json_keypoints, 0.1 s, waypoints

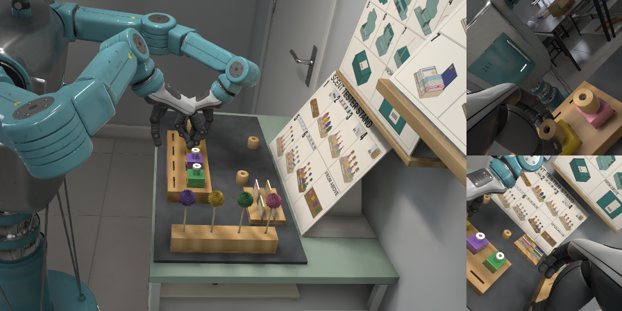R 420 -201 213, 0 0 -100, 100 6 0, 50, tips 15 14 124, 24 79 125, 7 79 125. L 482 36 100, 0 0 -100, 100 -6 0, 27, tips 15 -24 125, 25 -66 126, 6 -65 125. Base. Camera 375 -1062 715, 17 84 -52, 98 -12 13
{"right": {"points": [419.8, -200.6, 332.9, 384.9, -203.0, 212.9, 454.8, -199.1, 212.9], "thumb": [15.0, 14.2, 124.3], "index": [23.7, 79.1, 125.1], "middle": [6.6, 79.2, 125.1]}, "left": {"points": [482.4, 35.3, 220.0, 505.5, 34.4, 99.9, 459.0, 37.1, 100.0], "thumb": [14.7, -23.7, 124.8], "index": [24.7, -66.0, 126.0], "middle": [6.1, -64.5, 125.1]}, "base": [0.0, 0.0, 0.000]}

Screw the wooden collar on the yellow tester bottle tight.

{"right": {"points": [419.5, -200.2, 332.5, 384.4, -202.8, 212.5, 454.7, -198.8, 212.5], "thumb": [15.0, 14.3, 124.3], "index": [23.7, 79.2, 125.1]}, "left": {"points": [483.1, 35.6, 220.0, 504.2, 55.9, 100.1, 462.2, 16.4, 99.9], "thumb": [15.9, -20.0, 124.8], "index": [24.5, -72.9, 126.0], "middle": [6.1, -72.3, 125.2]}}
